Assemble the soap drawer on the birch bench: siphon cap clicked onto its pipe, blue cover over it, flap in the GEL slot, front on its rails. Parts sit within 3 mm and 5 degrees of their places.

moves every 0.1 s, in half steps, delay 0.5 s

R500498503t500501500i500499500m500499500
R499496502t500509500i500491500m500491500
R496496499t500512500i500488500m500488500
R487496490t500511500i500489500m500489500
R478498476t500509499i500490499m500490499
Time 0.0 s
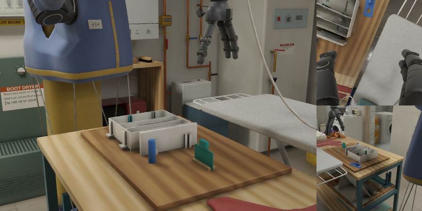C515 R548536555500600500569501572152t500408677i515590678m485590678e443420540

R466498459t500507500i500489500m500489500
R452498444t500506500i500489500m500489500e455502474
R442496434t500506500i500489500m500489500e443500472
R439498429t500507500i500489500m500489500e440504470
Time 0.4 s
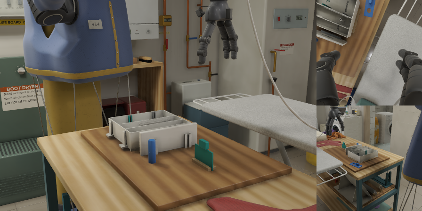C515 R547536554500600500569500572137t500420677i515579679m485579679e442420539

R435504426t500507500i500489500m500489500e438510469
R435510424t500508500i500489500m500489500e441514468
R436524422t500508500i500488500m500488500e442522467
R436540422t500509500i500488500m500488500e447528468
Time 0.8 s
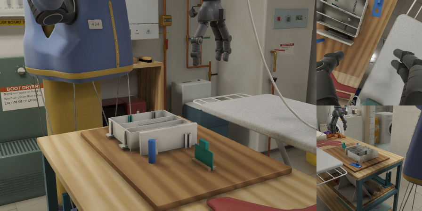C515 R538536542500600500569500572116t500428677i515566678m485566678e432420534

R437554425t500509500i500488500m500488500e448536466
R435564424t500509500i500488500m500488500e449542464
R435568424t500509500i500488500m500488500e448558459
R435572424t500510500i500495500m500495500e448576453
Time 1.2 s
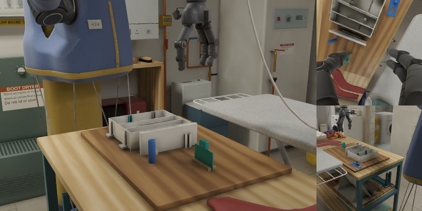C515 R524539525500600500569500573094t500437677i515553678m485553678e418422527

R435572426t500511500i500494500m500494500
R439572429498500499500t500512500
R447568438t500512500e455574466
R456564449t500506499i500494499m500494499e464572471
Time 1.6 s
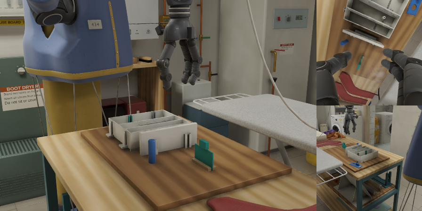C515 R510552509500600500569500573069t500447677i515539678m485539678e406431519

R468558463t500504500i500499500m500499500
R482544481t500502500
R492528494i500502500m500502500
R497512500
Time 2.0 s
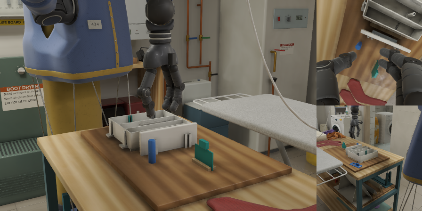C515 R497568493500600500569500573050t500461677i515534678m485534678e396445512

R499502502
hold
hold
hold
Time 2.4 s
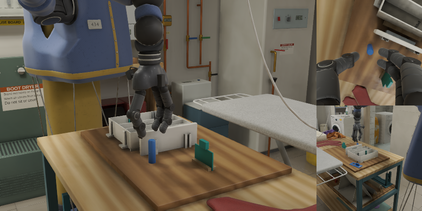C515 R493578487500600500569500573045t500465677i515532678m485532678e393452509

hold
hold
R501496506
R501494506
hold
R499494504
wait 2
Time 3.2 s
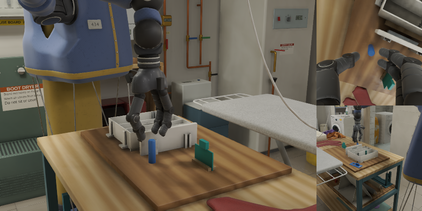C515 R492580487500600500569500573045t500465677i515533678m485533678e393454509

R499502502t500502500i500499500m500499500
R498510503t500506498i500496499m500496499
R498518503502500501500t500504500i500497500m500497500
R499522504t500505500i500495500m500495500e508528493
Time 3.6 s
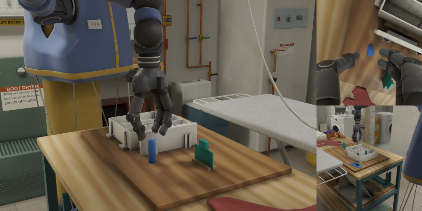C515 R492579488500600500569500573045t500465677i515533678m485533678e392453509

R500520503t500504501e503530492
R500516503t500505500i500496500m500496500e504522495
R500510503t500505500i500495500m500495500
R500506503t500505500
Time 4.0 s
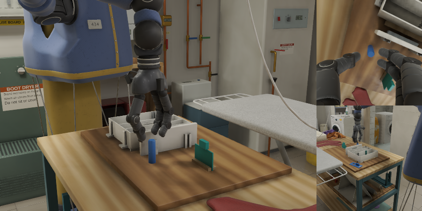C515 R492582488500600500569500573039t500469676i515530678m485530678e393455509

Rt500505500i500496500m500496500
Rt500505500i500496500m500496500
Rt500505500i500496500m500496500
Rt500505500i500496500m500496500
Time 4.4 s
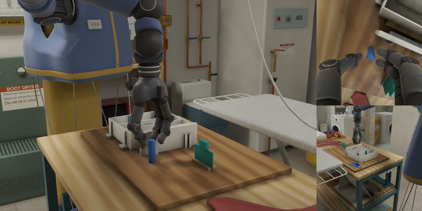C515 R492586488499600501569500573029t500474677i515526678m485526678e393459508

Rt500505500i500496500m500496500
Rt500505500i500496500m500496500
R499492504t500502500i500496500m500495500
R499484504i500499500m500499500
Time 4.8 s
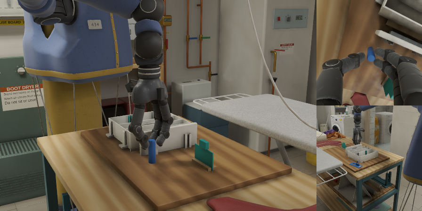C515 R492587488500600501569500573020t500480677i515522678m485522678e393459508

R500466507t500509496i500494498m500493498
R502446514t500518492i500488495m500488495
R504428531t500523489i500484493m500483493e494468508
R508418549t500520490e494460511
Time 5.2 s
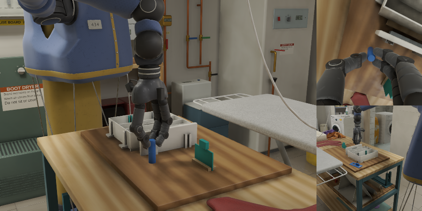C515 R492586488500600501569500573012t500484677i515518678m485518678e393459508

R511418568501500498500t500520490i500484494m500482493e494462511
R515426584
R516444595503500500500
R517466600
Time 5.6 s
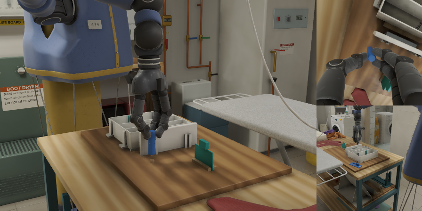C515 R492579489500600501569500573008t500487676i515516678m485517678e392456508

R517482603503500500500e519492504
R517494603504500498500e520496503
R517506600e524504501
R516518595e527514498
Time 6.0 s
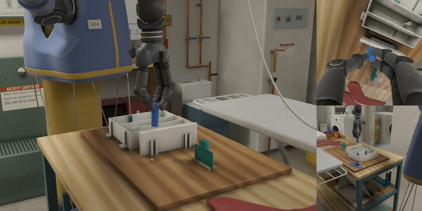C515 R496562507501600501569499573007t500488676i515516677m485517678e390446511

R513532582503500500500e532522497
R511544568e529526494
R508544546504500498500e522530494
R504538528e510528493
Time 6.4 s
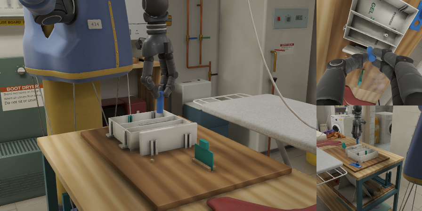C515 R499560525502600502569497573007t500488676i515516677m485517678e393444512

R500524513
R500512507
hold
hold
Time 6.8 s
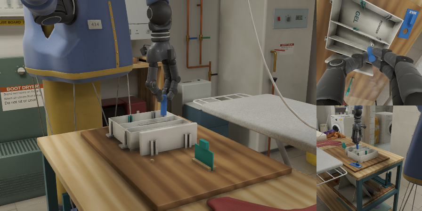C515 R502569542502600503569496572007t500488676i515516677m485517678e401448512

hold
R500498500500500497500
R498500499
R497502500500500497500
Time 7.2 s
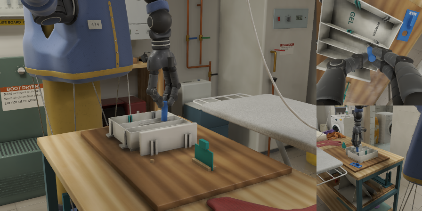C515 R502573543503600504569495572007t500488676i515516677m485517678e402450511

R499504502500500497500
R499508502
R500510503
R500516503
R500520503
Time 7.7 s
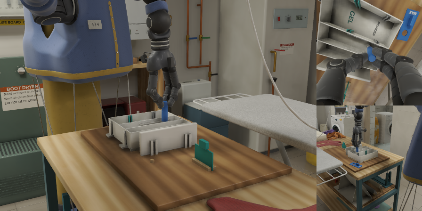C515 R502573543504600504569494572007t500488676i515516677m485517678e400451510

R500522503t500519491m500481492
R500522503
R499520502
R499514502
